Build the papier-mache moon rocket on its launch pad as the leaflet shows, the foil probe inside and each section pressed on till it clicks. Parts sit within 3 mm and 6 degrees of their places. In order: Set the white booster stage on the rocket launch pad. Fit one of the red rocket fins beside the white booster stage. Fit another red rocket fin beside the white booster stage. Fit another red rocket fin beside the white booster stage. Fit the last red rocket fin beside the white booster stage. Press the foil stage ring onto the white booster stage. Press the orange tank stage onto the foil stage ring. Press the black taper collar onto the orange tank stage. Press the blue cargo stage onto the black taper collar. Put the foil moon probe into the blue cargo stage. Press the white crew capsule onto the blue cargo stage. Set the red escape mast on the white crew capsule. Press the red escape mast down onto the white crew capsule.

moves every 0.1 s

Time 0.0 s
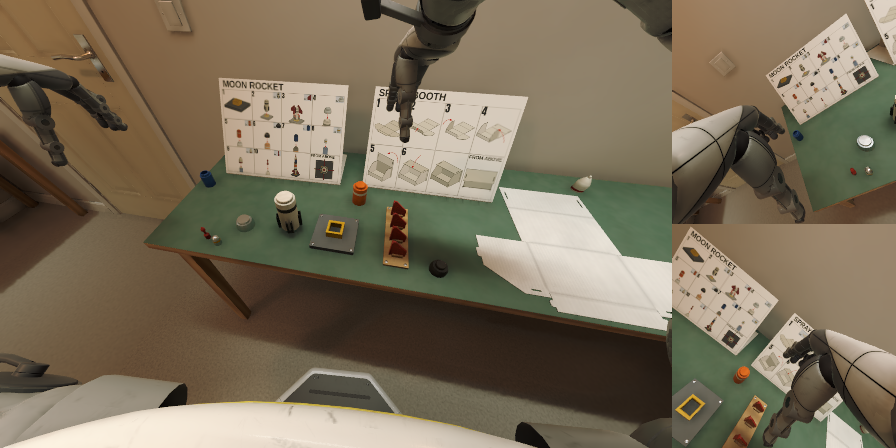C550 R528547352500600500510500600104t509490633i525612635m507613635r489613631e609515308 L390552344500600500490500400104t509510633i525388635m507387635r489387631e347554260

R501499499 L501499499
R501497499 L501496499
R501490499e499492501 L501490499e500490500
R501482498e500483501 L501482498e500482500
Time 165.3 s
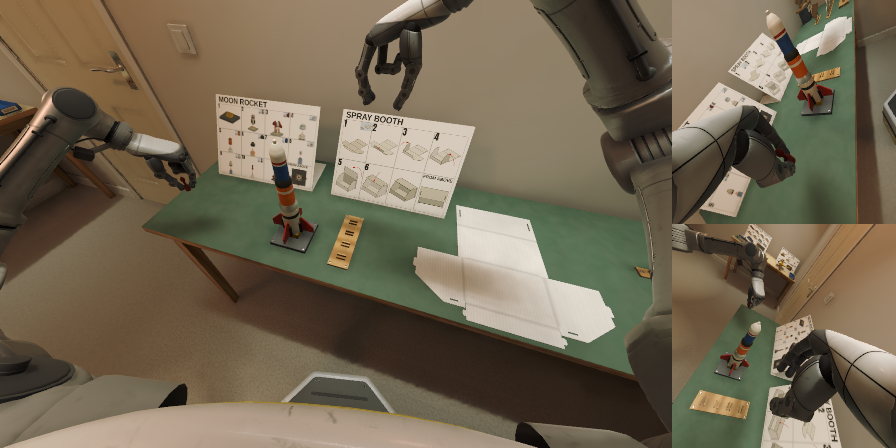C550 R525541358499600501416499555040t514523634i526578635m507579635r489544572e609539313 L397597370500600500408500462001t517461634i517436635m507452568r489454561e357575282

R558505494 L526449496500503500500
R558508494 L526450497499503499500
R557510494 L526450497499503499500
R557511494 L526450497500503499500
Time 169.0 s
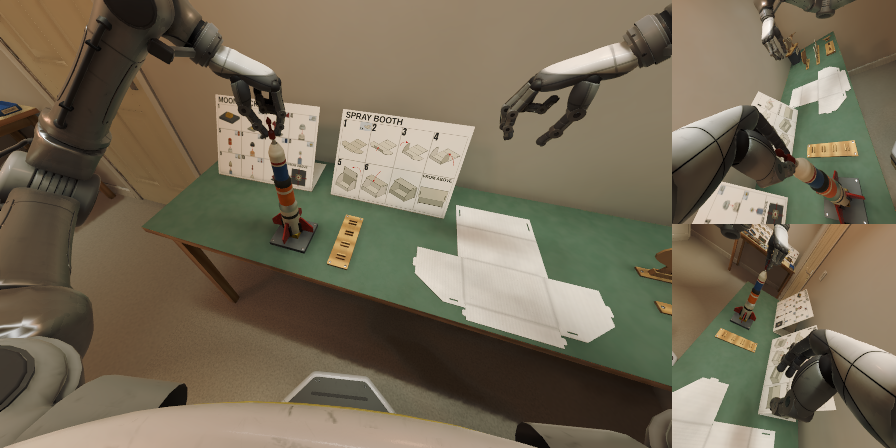C550 R593554351500600500416500555040t514523634i526578635m507579635r489544572e645550272 L465558364505600501402506480001t517461634i517436635m507452568r489454561e382561318

L500504499
L499504499
L499504499
hold
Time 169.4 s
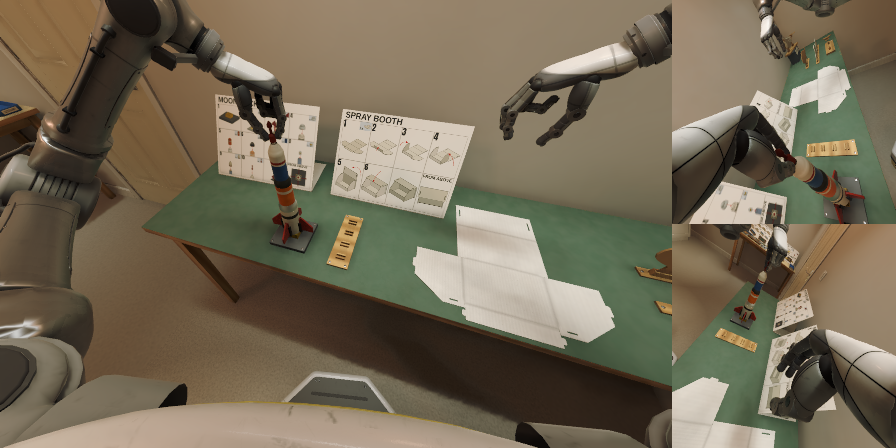C550 R593555352500600500416500555040t514523634i526578635m507579635r489544572e645550272 L465560364505600501402505479001t517461634i517436635m507452568r489454561e382562317

hold
hold
Lt501495499i500505499
Lt500499500i500501500
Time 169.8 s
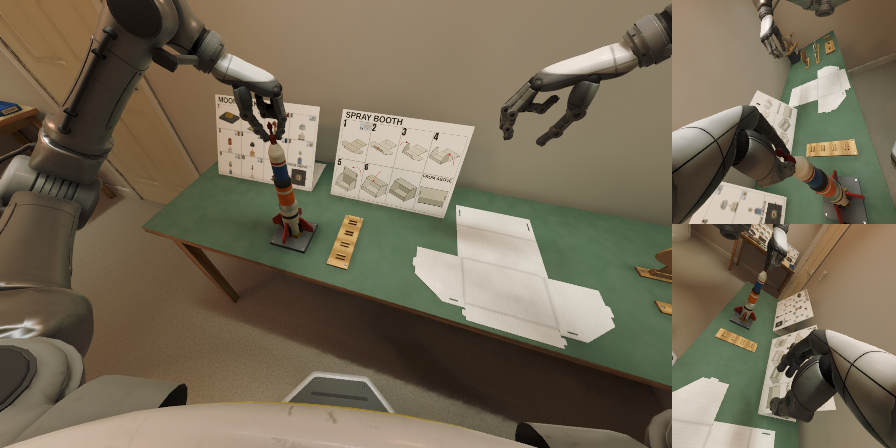C550 R593555352500600500416500555040t514523634i526578635m507579635r489544572e645550272 L465560364505600501402505480001t517461634i517435635m507452568r489454561e382562317

L499500499t500501500i500499500
hold
Lt500501500i500499500
hold
Lt500503500i500497500
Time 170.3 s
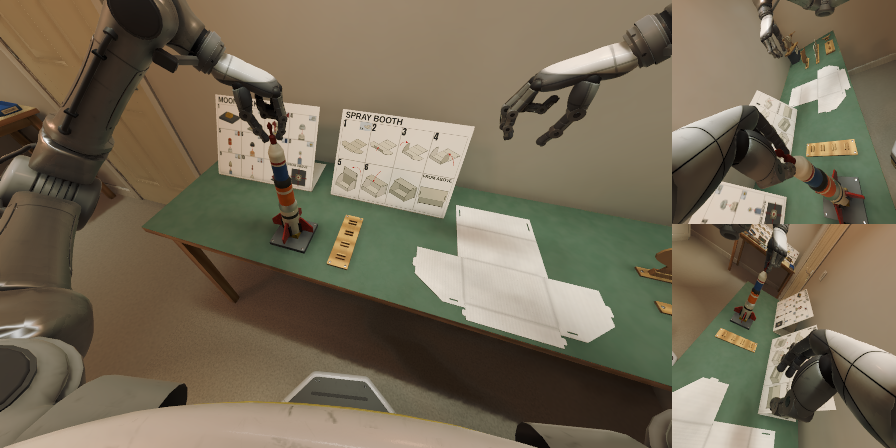C550 R593555352500600500416500555040t514523634i526578635m507579635r489544572e645550272 L465560364505600501402505480004t516463634i517434635m507452568r489454561e382562317

Lt500502500i500498500
Lt500503500m500500502r500501502
Lt500503500m500500504r500501506
L500495499i499500500m500501504r500502507
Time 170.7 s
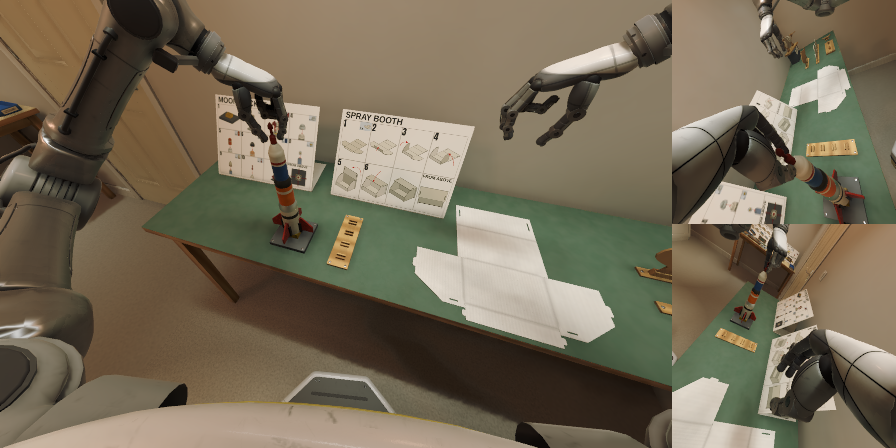C550 R593555352500600500416500555040t514523634i526578635m507579635r489544572e645550272 L465560364505600501402505480007t516466634i517432635m507452569r489455562e382562317

L500487499m500501508r500501506
L500479498i499499500r500501505
L500474498m499500505
L502473498501500497500m499500502
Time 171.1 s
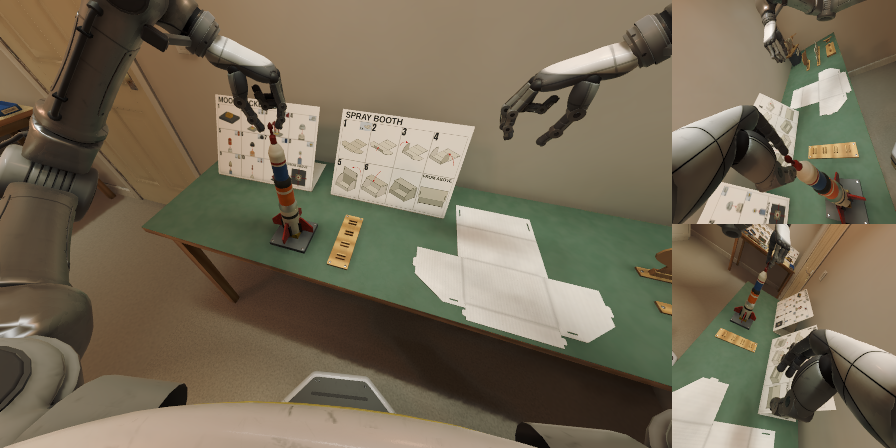C550 R593555351500600500416500555040t514523634i526578635m507579635r489544572e645550272 L465553364505600501402505480009t516467634i516431636m507453578r489457571e383557319

L506480498502500491500m500500502
L510487498503500487500
L512492498503500485500
L513494498503500483500
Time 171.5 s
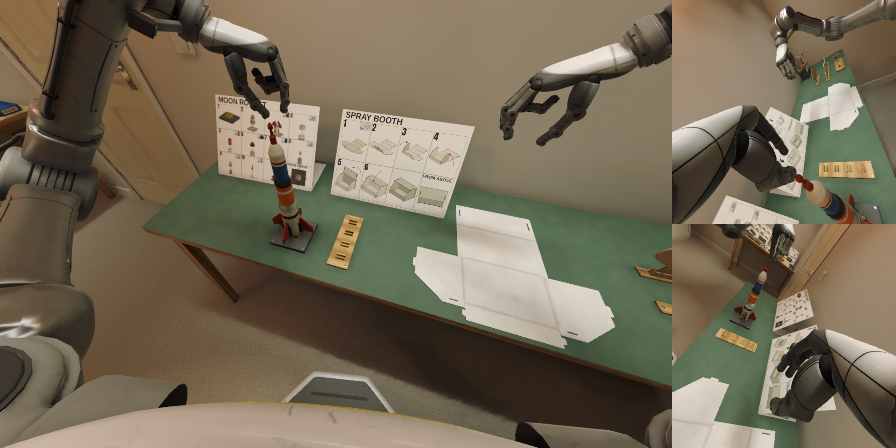C550 R593555352500600500416500555040t514523634i526578635m507579635r489544572e645550272 L470546363521598504404522480009t516467634i516430636m507453580r489457571e383560319

L513495498504500483500
L512494498504500484500
L510495497503500487500
L507497498502500490500
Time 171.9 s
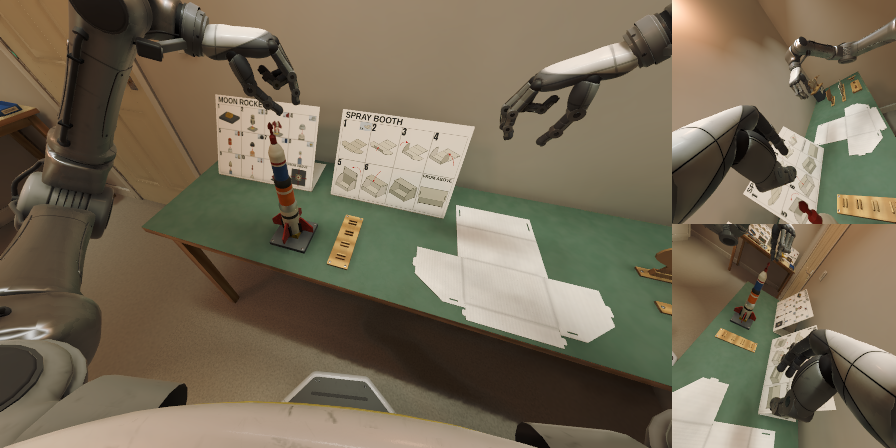C550 R593555352500600500416500555040t514523634i526578635m507579635r489544572e645550272 L476544363542590509412543482009t516467634i516430636m507453580r489457571e384570317

hold
hold
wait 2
L500499499
Lt501493500i500492501m499500503r500500501
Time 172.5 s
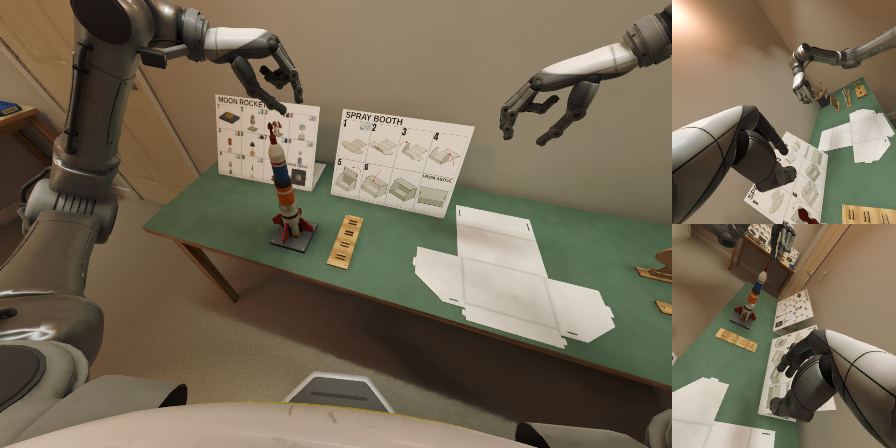C550 R593555352500600500416500555040t514523634i526578635m507579635r489544572e645550272 L477543363546588510414547482009t516467634i516430636m507453580r489457571e384572316

Lt505472495i498460497m498491530r500503514
Lt510448483i506433484m496449555r497478549
Lt512443473i508436475m496400537r493423553
Lt510457473i510460477m499399501r492391517
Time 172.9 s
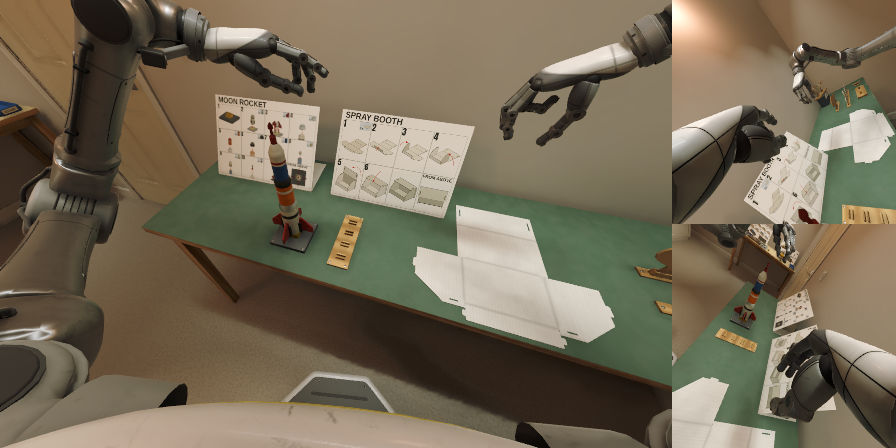C550 R593555352500600500416500555040t514523634i526578635m507579635r489544572e645550272 L477543363546588510414547482027t526411615i522359618m502378636r484408631e384572317

Lt505479484i508484487m502438479r495416487
Lt501494495i505491491m502480486
Lt501495495i503494494m501490491r500490491
L499501498t501496496m500494493r500494494
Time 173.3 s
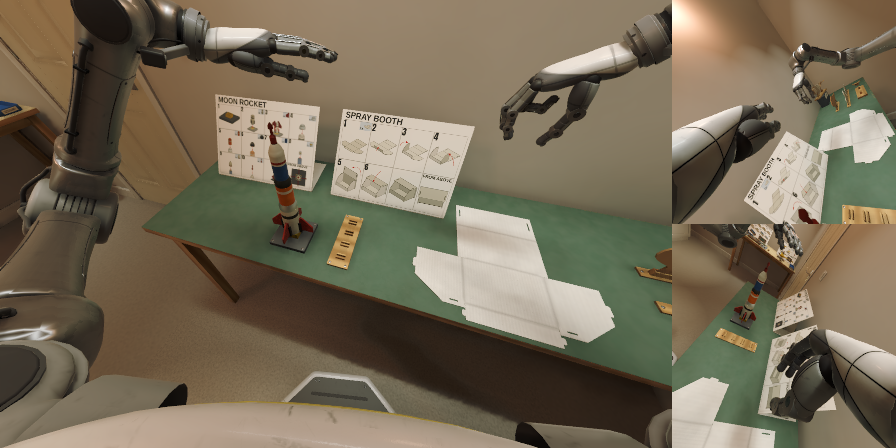C550 R593555352500600500416500555040t514523634i526578635m507579635r489544572e645550272 L477543363546588510414547482040t530397603i529345605m504336613r481347609e384572317

L500511498
L500523499
L499534499
L499539499
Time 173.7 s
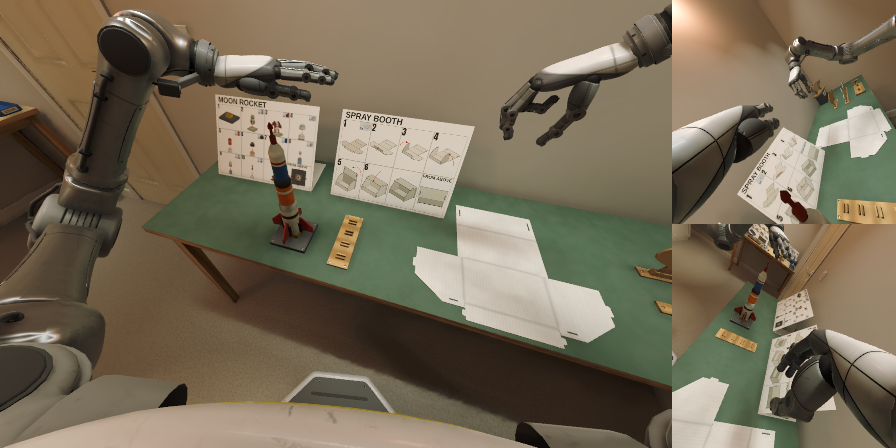C550 R593555352500600500416500555040t514523634i526578635m507579635r489544572e645550272 L477555363546588510414547482039t530395601i529345605m504335610r481343605e383578313

L500540499
L500539499
L500531499
L499522499
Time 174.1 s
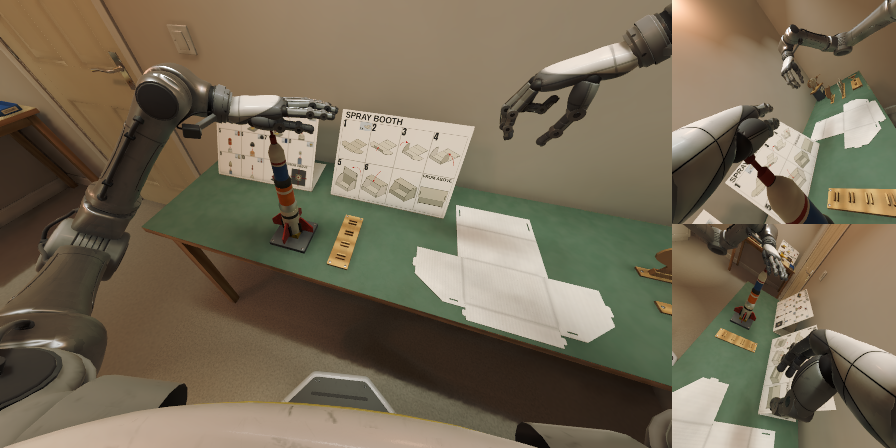C550 R593555352500600500416500555040t514523634i526578635m507579635r489544572e645550272 L477569363546588510414547482039t530395601i529345605m504335610r481344605e382588308

L499513499
L499509499
L500506499
L500505499
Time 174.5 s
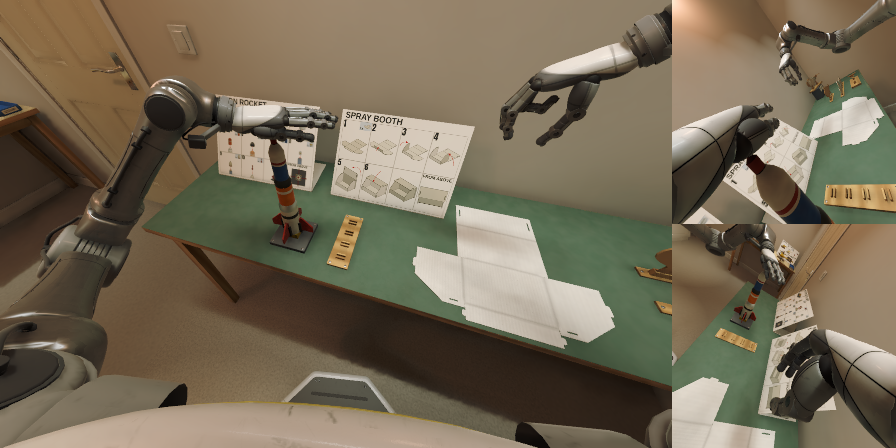C550 R593555352500600500416500555040t514523634i526578635m507579635r489544572e645550272 L477573363546588510414547482039t530395601i529345605m504335610r481344605e382591306

L499506499
L499508499
L499509499
L500509500
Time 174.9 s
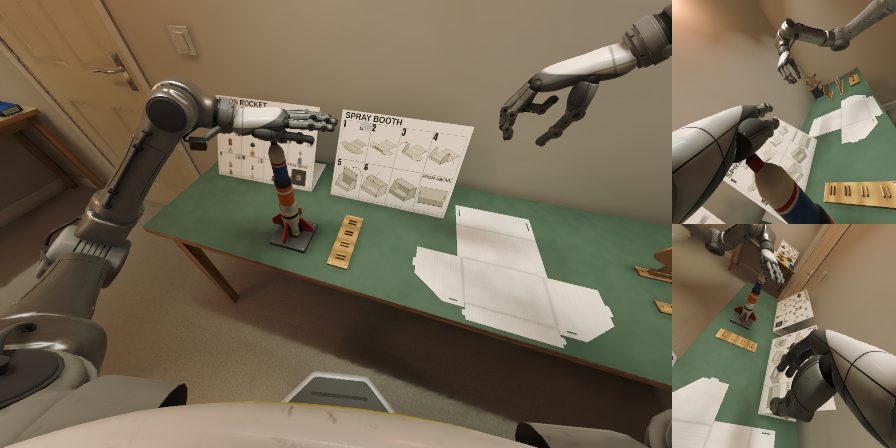C550 R593555352500600500416500555040t514523634i526578635m507579635r489544572e645550273 L477574363545589510413546482039t530395601i529345605m504335610r481344605e381591306

L500509500
hold
L500505500
L500501500
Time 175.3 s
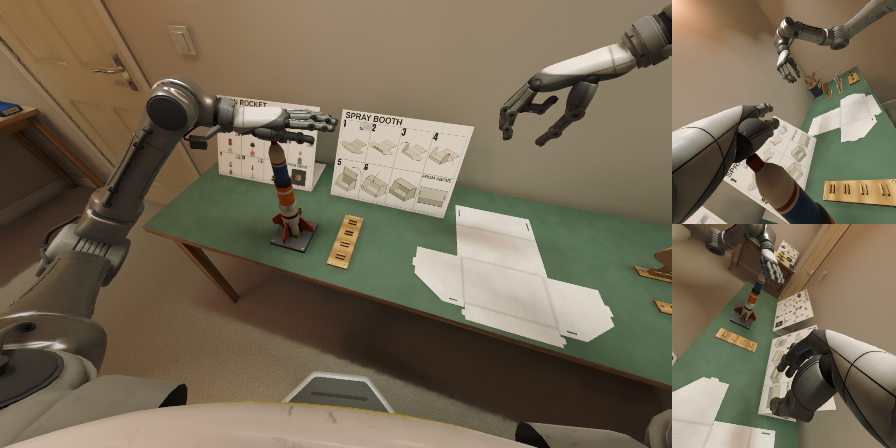C550 R593555352500600500416500555040t514523634i526578635m507579635r489544572e645550273 L477574364544589510413545482039t530395601i529345605m504335610r481344605e381591306

L500496499
L500491499
L500492498
L499495498
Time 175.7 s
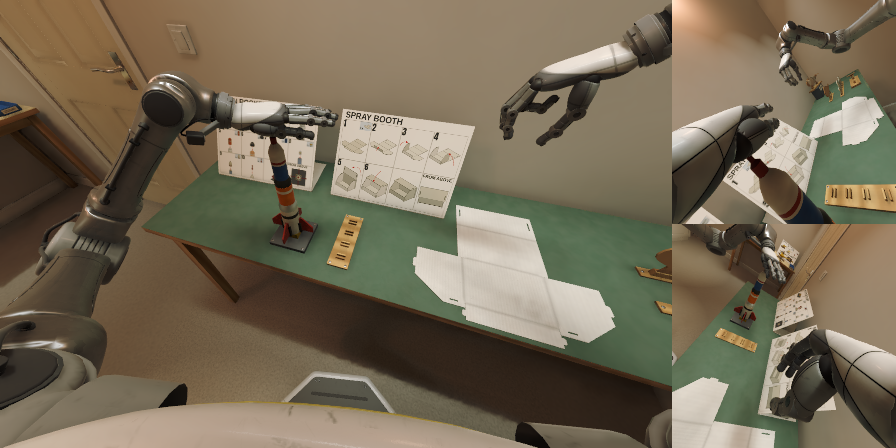C550 R593554352500600500416500555040t514523634i526578635m507579635r489544572e645550272 L477572363546588510413547482039t530395601i529345605m504335610r481344605e381590306

hold
hold
L500492499
L500484499
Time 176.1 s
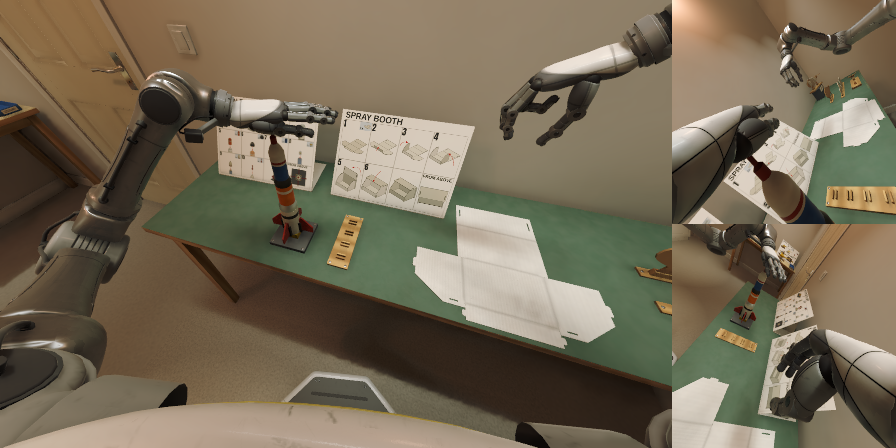C550 R593555352500600500416500555040t514523634i526578635m507579635r489544572e645550272 L477569363546588510414547482039t530395601i529345605m504335610r481344605e382589307

L498475498
L494469496500500501500
L483472492499500503500
L471479486499499504500
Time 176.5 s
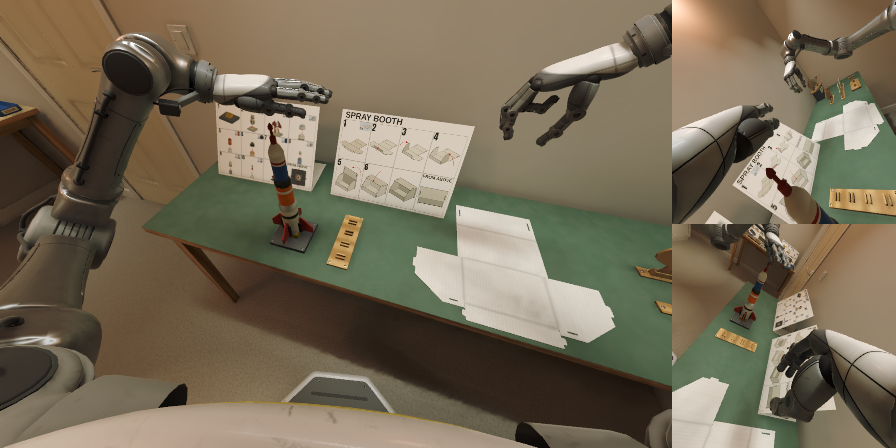C550 R593555351500600500416500555040t514523634i526578635m507579635r489544572e645550272 L472559361543590509412544482039t530395601i529345605m504335610r481344605e379581309

L459487481499499506500e477486483
L451493477498500507500
L448496475497500508500
L448496476497499508500
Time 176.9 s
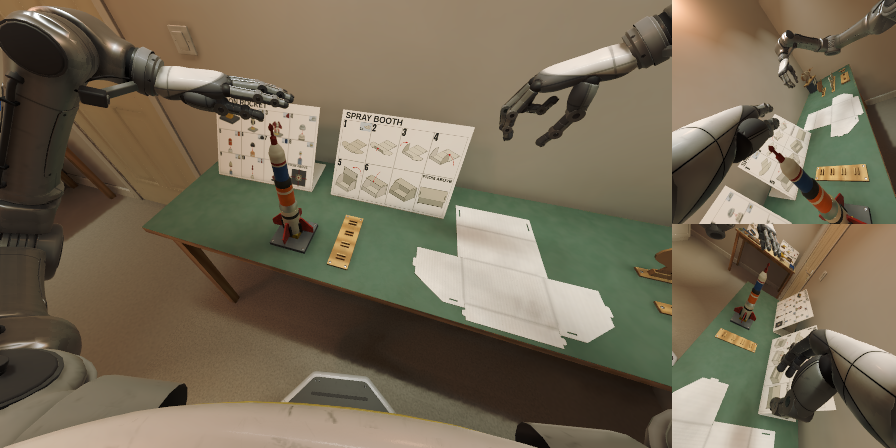C550 R593555352500600500416500555040t514523634i526578635m507579635r489544572e646550272 L452556352534594508409535480039t530395601i529345605m504335610r481344605e368576299

L449496476497499509500
L448496476497500509500
L448497476497500509500
L448498476497500509500
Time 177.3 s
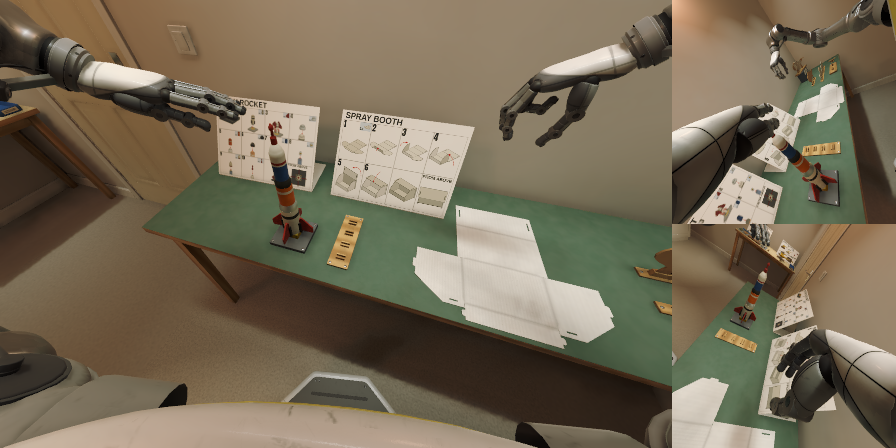C550 R593555352500600500416500555040t514523634i526578635m507579635r489544572e645550272 L430555342523597506405524478039t530395601i529345605m504335610r481344605e357570285

L448499476497500509500
L448499476497499509500e487494472
L448500476497499509500e488492472
L449500476497499509500e486483465
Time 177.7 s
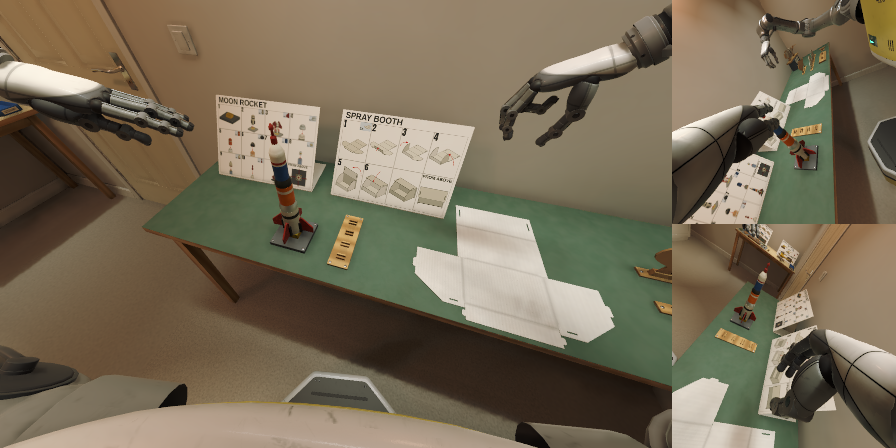C550 R593555352500600500416500555040t514523634i526578635m507579635r489544572e646550273 L410555334513599504404514476039t530395601i529345605m504335610r481344605e351567272

L450500476497500509500e486475462
L453499477497500509500e488470462
L463499482497500507500e491474468
L475499488498500505500e495480479
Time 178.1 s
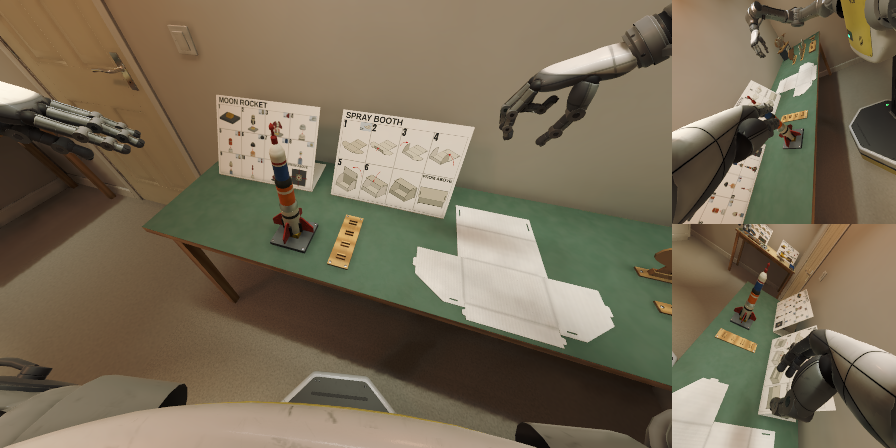C550 R593554352500600500416500555040t514523634i526578635m507579635r489544572e646550273 L389554325503600501403503475039t530395601i529345605m504335610r481344605e346557256

L487500494e498488490
L496500497499500502500
hold
hold
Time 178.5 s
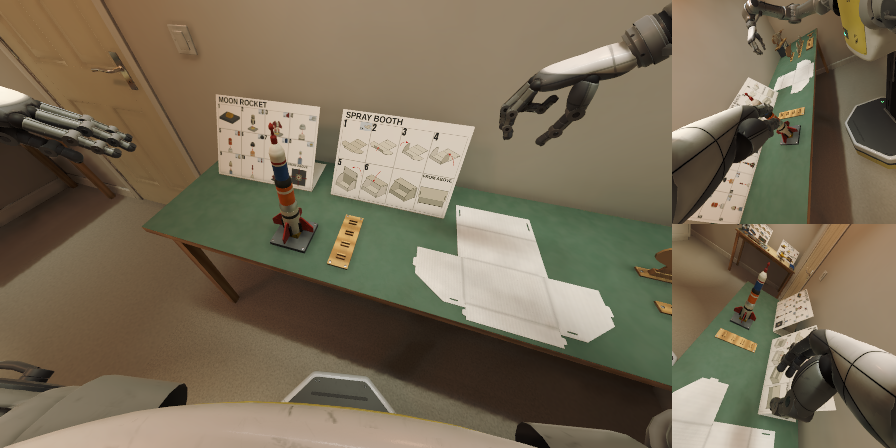C550 R593554352500600500416500555040t514523634i526578635m507579635r489544572e645550273 L387555324500600500403500475039t530395601i529345605m504335610r481344605e345555253

hold
L500499499
hold
hold
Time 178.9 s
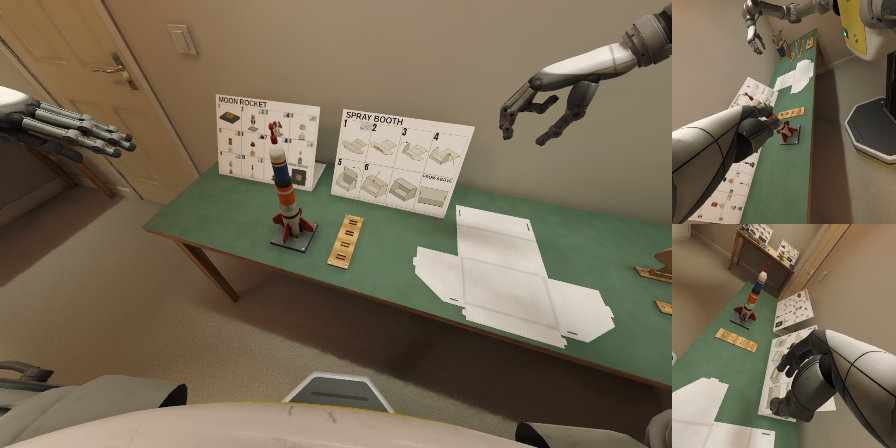C550 R593554352500600500416500555040t514523634i526578635m507579635r489544572e646550273 L387555324500600500403500475039t530395601i529345605m504335610r481344605e345555253

hold
hold
